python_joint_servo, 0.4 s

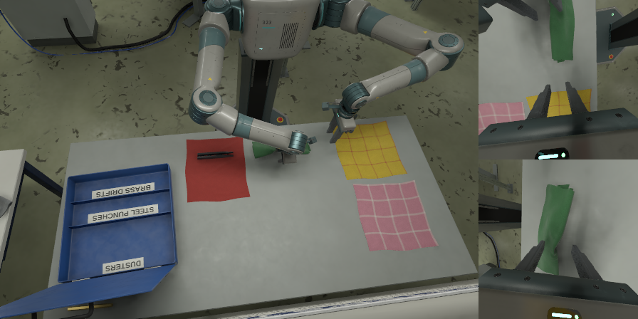R joints 89 15 -105 90 110 -81 -20, 522 -19 922, -37 0 -93, 93 0 -37, 70. L joints 104 41 -108 121 95 -78 -13, 516 187 1013, 0 0 -100, -100 0 0, 38. Torso joints 754. Base. Camera 1103 -310 2045, -45 9 -89, 12 99 4
right.servo_j([1.559, 0.270, -1.834, 1.567, 1.919, -1.418, -0.343])
right.gripper.move(0.070)
left.servo_j([1.820, 0.723, -1.879, 2.109, 1.653, -1.358, -0.223])
left.gripper.move(0.038)
torso.move(0.754)
base.move(0.000, 0.000, 0.000)

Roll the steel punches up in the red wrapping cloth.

right.servo_j([1.673, 0.309, -1.844, 1.774, 1.796, -1.339, -0.163])
left.servo_j([1.819, 0.722, -1.880, 2.107, 1.653, -1.357, -0.223])
